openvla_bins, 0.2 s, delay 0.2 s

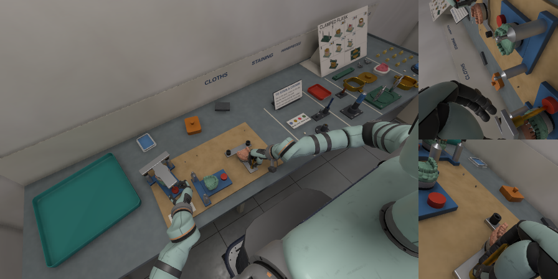R 192 112 869, -8 70 71, -70 -55 45, 0, tips 14 33 104, 13 47 105, 6 38 53. L -124 189 717, -65 -4 76, -56 70 -45, 33, tips 12 -16 104, 20 -62 105, 5 -62 105. Base. Camera 827, -8 -59 -80

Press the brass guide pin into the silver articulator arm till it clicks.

127 125 124 128 128 128 1 128 122 130 127 135 130 128 128 128 134 125 132 125 135 118 177 128 137 128 128 119 128 128 120 128 128 128 128
